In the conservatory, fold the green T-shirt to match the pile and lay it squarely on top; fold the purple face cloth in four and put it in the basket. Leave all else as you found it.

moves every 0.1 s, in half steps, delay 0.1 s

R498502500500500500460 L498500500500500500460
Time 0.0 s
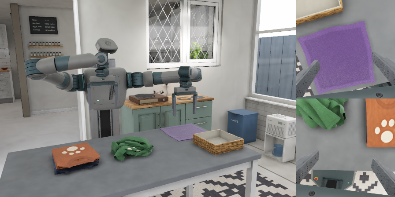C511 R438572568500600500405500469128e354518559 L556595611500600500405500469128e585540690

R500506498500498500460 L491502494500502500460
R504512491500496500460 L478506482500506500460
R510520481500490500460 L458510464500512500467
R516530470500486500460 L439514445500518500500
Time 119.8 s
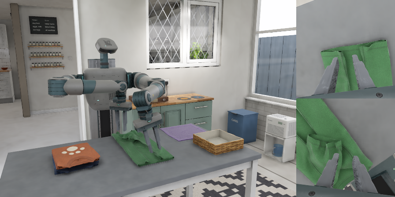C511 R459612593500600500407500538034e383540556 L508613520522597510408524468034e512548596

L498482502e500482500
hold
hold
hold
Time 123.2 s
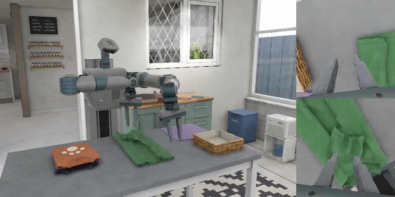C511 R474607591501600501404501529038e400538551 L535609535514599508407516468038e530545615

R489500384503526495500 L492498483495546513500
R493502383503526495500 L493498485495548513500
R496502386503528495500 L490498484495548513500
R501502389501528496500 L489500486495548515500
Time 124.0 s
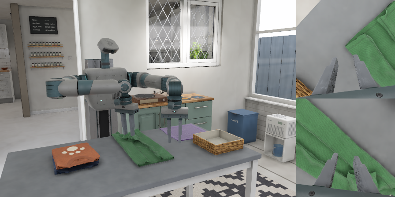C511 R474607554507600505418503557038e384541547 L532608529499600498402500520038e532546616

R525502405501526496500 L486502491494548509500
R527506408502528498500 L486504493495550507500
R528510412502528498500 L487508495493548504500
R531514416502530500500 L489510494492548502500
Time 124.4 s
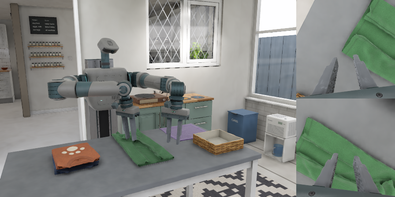C511 R478607538509599506427503569038e386543547 L530609527493600497412495547038e531547615

R532518418502528500500 L489514494492548502500
R532520420502528500500 L487516495494550501500
R532524420502528498500 L485520495494550501500e477502487
R535526423502528498500 L485522495494550501500
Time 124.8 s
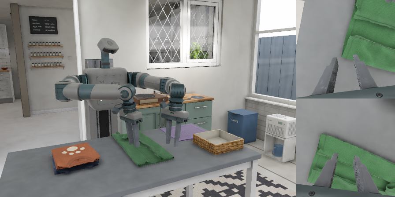C511 R483610524510599507439501579038e394545549 L528611526491599495428497569038e530549615

R536526429502528500500 L485522497492546502500
R536526439502526500500 L487522499494542501500
R531522453500520500500 L488518501494534501500
R523518466500516500500 L490514500496526501500
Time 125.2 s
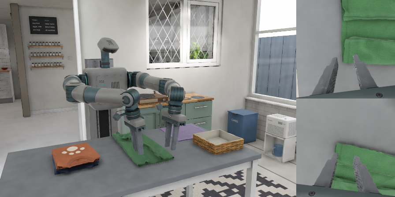C511 R489614512512599507452499588038e407548552 L526614524488599494449499586038e528551614

R514510481 L492508502496516501500
L497504503498508500500
hold
hold
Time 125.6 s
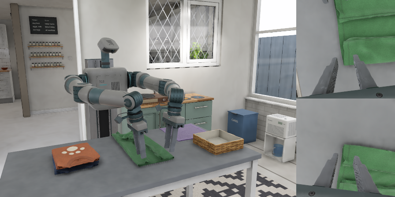C511 R491616508512599507457499590038e415549556 L525616524487599494457500590038e528552614

L497500505
hold
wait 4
R497500505
L497500507
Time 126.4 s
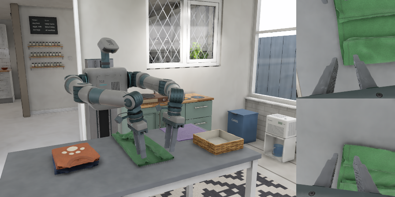C511 R492616508512599507457499590038e415549556 L525616524487599494457500590038e528552614

hold
hold
hold
hold
R495500507 B501500500
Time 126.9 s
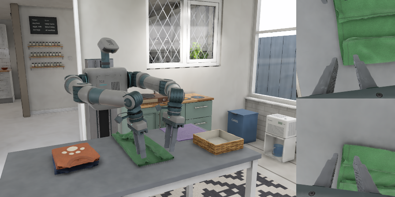C511 R491616508512599506457499590038e415549555 L525616524487599494457500590038e529552614

R494500511 L496500511 B503500500
R491500516 L492502518 B507500500
R488502521 L489502525 B510500500
R485502528 L487502527 B513500500
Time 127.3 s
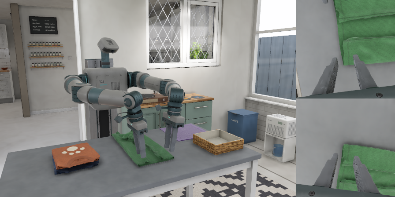C511 R491616508512599506457500590038e413549553 L525616524487599494457500590038e531552614

R484502530 L484502532 B514500500
R482500532 L482500532e530494518 B513500500
R482500532 L482500532e526498515 B512500500
R484498530 L488498529e519498510 B510500500
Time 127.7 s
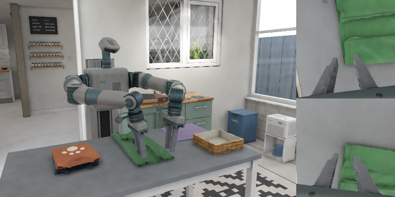C511 R492616507512599506457500590038e409549546 L525616523487599494457500590038e540553613

R488498521 L490498522e512498510 B507500501
hold
R496502509 L494500509
hold
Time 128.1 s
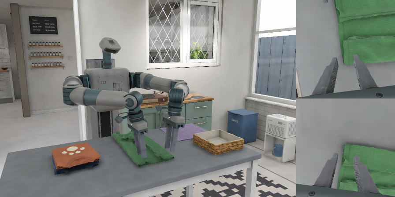C511 R492616508512599506457500590038e406549542 L525616524487599494457500590038e546553614

hold
hold
hold
hold
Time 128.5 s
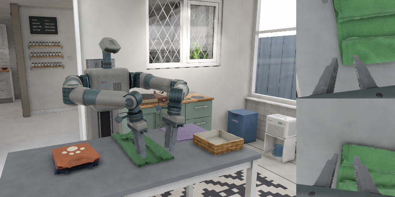C511 R491616509512599506457499590038e406549542 L525616525487599494457500590038e546553614

hold
R498512502505500503496 L498512502506500501496
R498524500511498506500 L500524498513502503500
R500536500516498509500 L499536496519502504500
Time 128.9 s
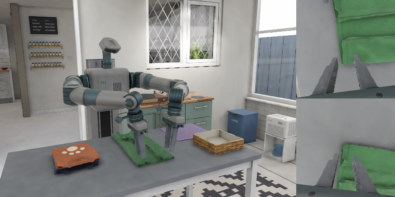C511 R491617509511599508457498590034e407549542 L525616525487599495457498590034e545553613

R502538498517498511500 L499538496519504504500
R500532500514498509500 L500534498517502504500
R498526502512498508500 L500526500515502503500
R498520502509498506500 L500522502513502501500
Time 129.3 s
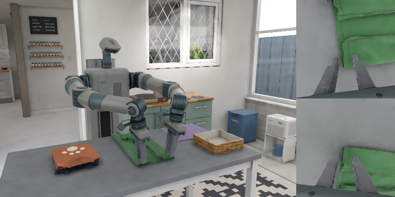C511 R492622508506598517456487589034e417553546 L525622523484598507459487590034e533555606

R498516502507498505500 L495516505510502500500e372494447
R498512502 L496510509e404494463
hold
hold
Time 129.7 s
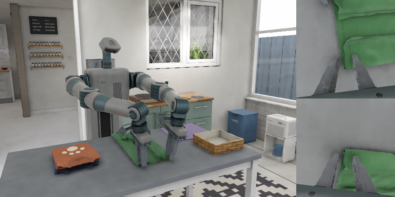C511 R492625508503598522456482588034e425555549 L525625523483598512460482590034e515555598

hold
hold
hold
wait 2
L498502511e489500496
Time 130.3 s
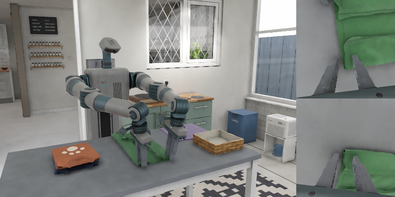C511 R492625508503598522456482588034e425555550 L525625523483598512460482590034e513555597

Le487500497
hold
L496500509
hold
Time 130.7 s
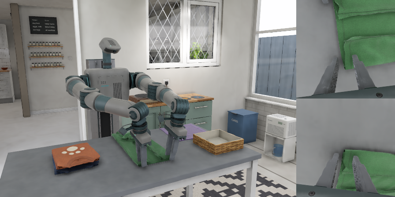C511 R492625508503598522456482588034e425555550 L525625523483598512460482590034e511555597

R497500505
hold
hold
L496504511e513502505
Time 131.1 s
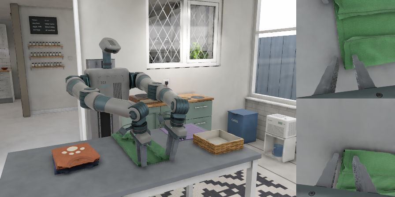C511 R492625508503598522456482588034e425555549 L525625523483598512460482590034e511555597

Le513502503
L498506511
L498506511
L498506511e516502507
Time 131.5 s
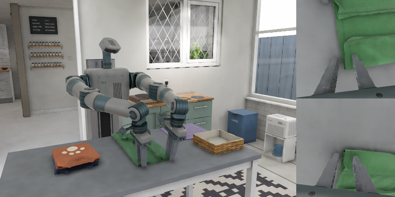C511 R492625508503598522456482588034e425555549 L525626523483598512460482590034e513555597

L496506511
L498506509
hold
L496504509e476500493
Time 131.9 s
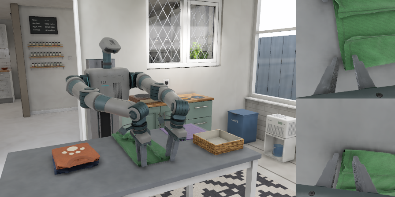C511 R492625508503598522456482588034e425555549 L525627523483598512459482590033e515556598

L496500511e500500502
hold
L498500511
hold
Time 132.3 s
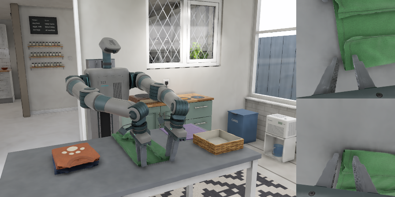C511 R492625508503598522456482588034e425555549 L525627523483598512460482590034e514556598

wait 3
R497502505
R497504505
R497506505
R499506504
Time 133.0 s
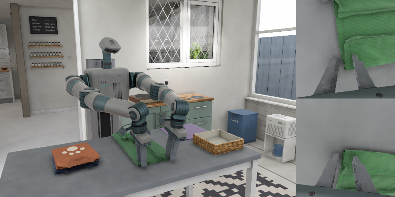C511 R492625508503598522456482588034e425555549 L525627523483598512460482590034e514556598

R499506504
R499506504
R497506505
R497506505
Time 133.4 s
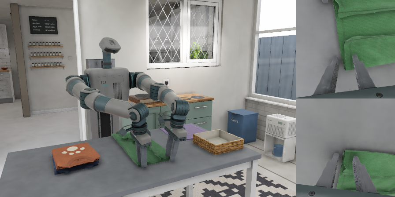C511 R492626508503598522456482588034e425556550 L525627523483598512460482590034e514556598

R497506505
R497506503
R497500505
hold
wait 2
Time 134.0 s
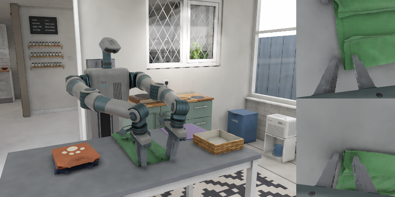C511 R492627508503598521456482588034e425556550 L525627523483598512460482590034e514556598

hold
hold
R497500505500500500496 L496500511500500500496e518502508
R495502507500500500492 L495500513500500500493
R496502509 L495502515
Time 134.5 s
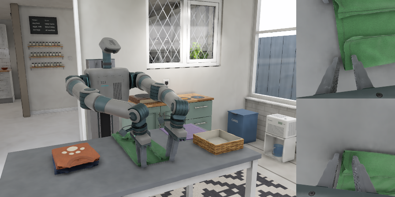C511 R492627508503598522456482588026e425556549 L525627523484598512459482590027e515556598

R496502509500500500496 L495502515500500500496
R494502509 L495502515
R494502509500500500494 L495502513498500500493
R494502509 L495502513
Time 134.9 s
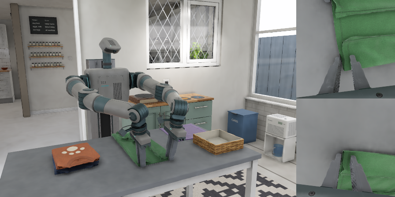C511 R491627509503598522456482588016e423556549 L525627524484598513459482590016e522557601

R496502509500500500497 L497502513500500500497
R496502509 L496502511
R496502509500500500496 L496502511500500500497
R494502509 L494500511
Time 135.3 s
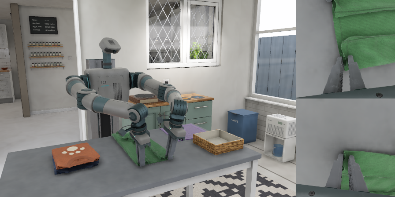C511 R491627510503598522456482588009e421556548 L524627526484598512460482590010e526558603

R494500509500500500495 L494500511500500500495
R496500509 L496500511500500502495
R496502509 L496502509
hold
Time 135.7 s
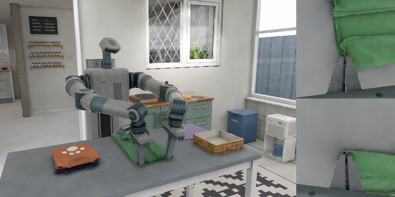C511 R490627511503598522456482588004e419556547 L524627527483598512460482590004e529559604

hold
R497502505500500500490 L497500507500500500490
hold
hold
